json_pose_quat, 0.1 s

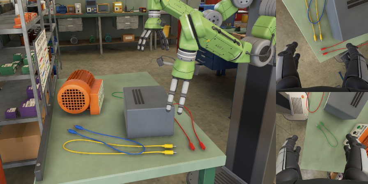R 380 -297 279, 8 9 -99, 100 3 9, 126, tips 18 -74 147, 18 74 147, -18 74 147, -18 -74 147. L 562 156 205, 7 -15 -99, -68 -73 6, 126, tips 18 74 147, 18 -74 147, -18 -74 147, -18 74 147. Base. Camera 1061 808 558, -44 -82 -37, -88 47 -1
{"right": {"position": [0.380, -0.297, 0.279], "rotation": [0.000, 0.694, 0.717, 0.060], "gripper": 0.126, "thumb": [0.018, -0.074, 0.147], "index": [0.018, 0.074, 0.147], "middle": [-0.018, 0.074, 0.147], "ring": [-0.018, -0.074, 0.147]}, "left": {"position": [0.562, 0.156, 0.205], "rotation": [0.056, 0.929, -0.361, 0.059], "gripper": 0.126, "thumb": [0.018, 0.074, 0.147], "index": [0.018, -0.074, 0.147], "middle": [-0.018, -0.074, 0.147], "ring": [-0.018, 0.074, 0.147]}, "base": [0.000, 0.000, 0.000]}

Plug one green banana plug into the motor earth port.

{"right": {"position": [0.380, -0.303, 0.277], "rotation": [-0.002, 0.695, 0.717, 0.062]}, "left": {"position": [0.562, 0.150, 0.206], "rotation": [0.053, 0.929, -0.361, 0.058]}, "base": [-0.002, -0.039, 0.000]}
